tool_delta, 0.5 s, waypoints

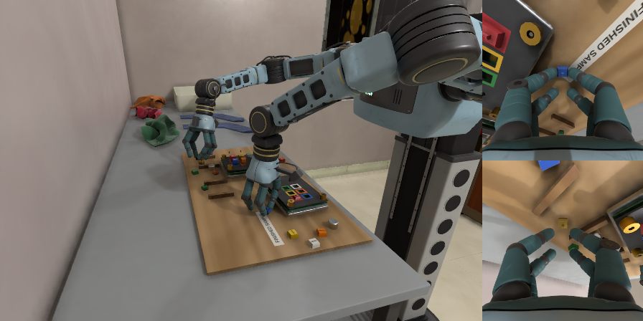R -144 354 878, -16 93 -32, 90 0 -44, 21, tips 19 -19 131, 19 18 131, -19 19 131, -19 -19 131. L 48 377 599, -6 100 4, -57 0 -82, 14, tips 19 15 131, 19 -15 131, -19 -14 131, -19 15 131. Base. Camera 403, 0 39 92, 100 0 0

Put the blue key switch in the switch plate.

R500500500500500500501t500499500i500500501m500500500r500501500 L500499500500500500501t500499499i500500500m500509499r500491500 B500500500
